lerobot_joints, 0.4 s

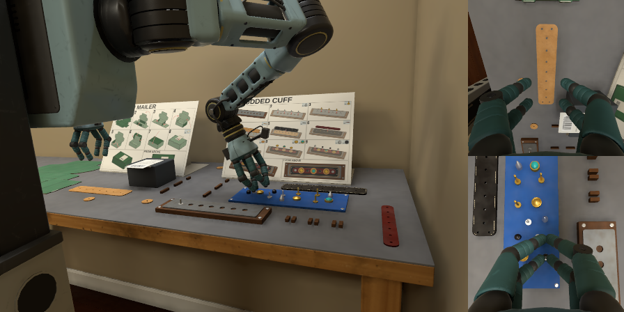R joints 94 45 -124 111 -108 83 74, 401 -274 50, -2 -42 -91, -100 6 0, 0, tips 19 -6 131, 19 7 131, -19 8 131, -19 -9 131. L joints 81 72 -92 122 -98 82 47, 398 272 125, 0 0 -100, 100 -6 0, 43, tips 19 29 131, 19 -29 131, -19 -29 131, -19 30 131. Torso joints 722. Base. Camera -368 -504 293, 91 35 -20, 35 -94 -6
{"right_j1.pos": 93.7, "right_j2.pos": 45.0, "right_j3.pos": -124.3, "right_j4.pos": 111.5, "right_j5.pos": -108.0, "right_j6.pos": 83.4, "right_j7.pos": 74.3, "right_grip.pos": 0, "right_thumb_x.pos": 18.6, "right_thumb_y.pos": -6.1, "right_thumb_z.pos": 130.8, "right_index_x.pos": 18.6, "right_index_y.pos": 6.7, "right_index_z.pos": 131.0, "right_middle_x.pos": -18.6, "right_middle_y.pos": 7.9, "right_middle_z.pos": 131.2, "right_ring_x.pos": -18.6, "right_ring_y.pos": -9.3, "right_ring_z.pos": 131.0, "left_j1.pos": 81.0, "left_j2.pos": 71.7, "left_j3.pos": -92.4, "left_j4.pos": 121.7, "left_j5.pos": -98.4, "left_j6.pos": 81.8, "left_j7.pos": 47.3, "left_grip.pos": 38, "left_thumb_x.pos": 18.6, "left_thumb_y.pos": 29.3, "left_thumb_z.pos": 131.2, "left_index_x.pos": 18.6, "left_index_y.pos": -29.4, "left_index_z.pos": 131.0, "left_middle_x.pos": -18.6, "left_middle_y.pos": -29.4, "left_middle_z.pos": 131.0, "left_ring_x.pos": -18.6, "left_ring_y.pos": 29.5, "left_ring_z.pos": 130.9, "t1.pos": 722.5, "forward.pos": 0.0, "left.pos": 0.0, "turn_left.pos": 0.0}

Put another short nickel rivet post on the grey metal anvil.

{"right_j1.pos": 94.5, "right_j2.pos": 41.3, "right_j3.pos": -121.1, "right_j4.pos": 120.2, "right_j5.pos": -104.7, "right_j6.pos": 88.9, "right_j7.pos": 84.7, "right_grip.pos": 0, "right_thumb_x.pos": 18.6, "right_thumb_y.pos": -3.4, "right_thumb_z.pos": 129.5, "right_index_x.pos": 18.6, "right_index_y.pos": 2.0, "right_index_z.pos": 128.8, "right_middle_x.pos": -18.6, "right_middle_y.pos": 3.3, "right_middle_z.pos": 129.4, "right_ring_x.pos": -18.6, "right_ring_y.pos": -4.8, "right_ring_z.pos": 129.2, "left_j1.pos": 81.0, "left_j2.pos": 71.7, "left_j3.pos": -92.4, "left_j4.pos": 121.7, "left_j5.pos": -98.4, "left_j6.pos": 81.8, "left_j7.pos": 47.3, "left_grip.pos": 38, "left_thumb_x.pos": 18.6, "left_thumb_y.pos": 29.6, "left_thumb_z.pos": 131.2, "left_index_x.pos": 18.6, "left_index_y.pos": -30.0, "left_index_z.pos": 131.4, "left_middle_x.pos": -18.6, "left_middle_y.pos": -30.0, "left_middle_z.pos": 131.4, "left_ring_x.pos": -18.6, "left_ring_y.pos": 30.1, "left_ring_z.pos": 131.3, "t1.pos": 722.4, "forward.pos": 0.0, "left.pos": 0.0, "turn_left.pos": 0.0}
